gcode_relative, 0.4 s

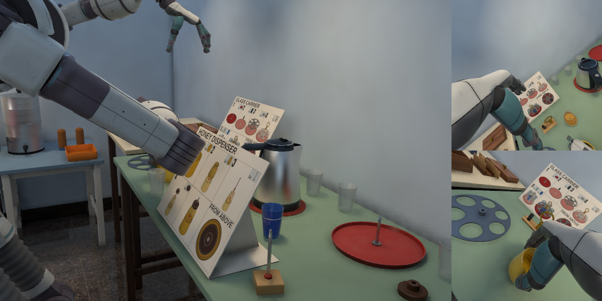R 458 418 63, 1 -1 -100, 86 51 0, 69, tips 21 9 153, 29 95 155, 6 101 154. L 566 469 497, 0 0 -100, -100 0 0, 119, tips 21 14 152, 30 -130 154, 6 -130 154. Base. Camera 274 -1059 534, 27 92 -27, 96 -28 2

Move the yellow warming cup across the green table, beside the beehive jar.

T1 G91 G1 X0.7 Y-0.1 Z-0.3 A0.0 B0.0 C0.0 S54.0
